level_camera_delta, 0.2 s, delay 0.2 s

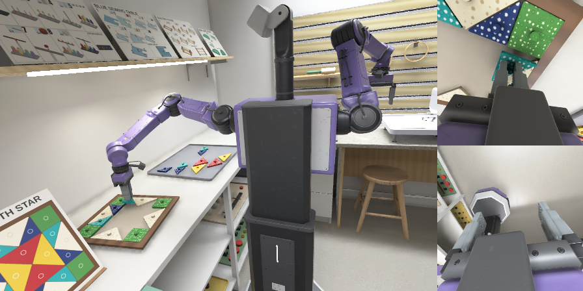R 709 241 1119, 0 100 0, 92 0 -40, 94. L -457 509 943, 0 100 0, 5 0 100, 13. Base. Camera 564, -3 32 95, 99 11 0

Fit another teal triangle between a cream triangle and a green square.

R500500500 L501514500500499500487 B500500500
